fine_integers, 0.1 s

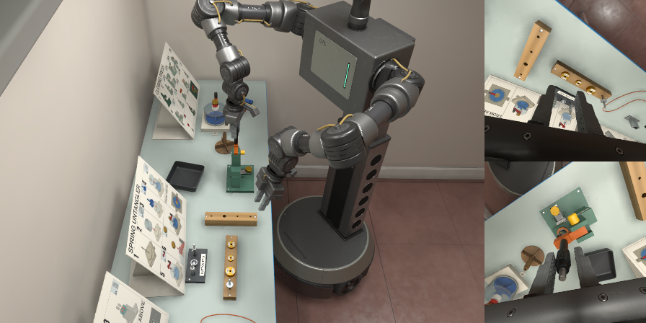R 433 -156 250, 0 0 -100, 75 66 0, 28. L 527 168 213, 34 -7 -94, 20 98 0, 30. Base. Camera 1102 979 1404, -37 -60 -71, -85 52 1
43265,-15564,25045,12894,28640,-37,2801,52721,16798,21319,2785,27784,-535,2953,0,0,0

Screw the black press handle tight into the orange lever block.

43232,-15646,25030,6657,30692,-35,2800,52693,16812,21336,2786,27790,-540,2953,-1,-1,-1
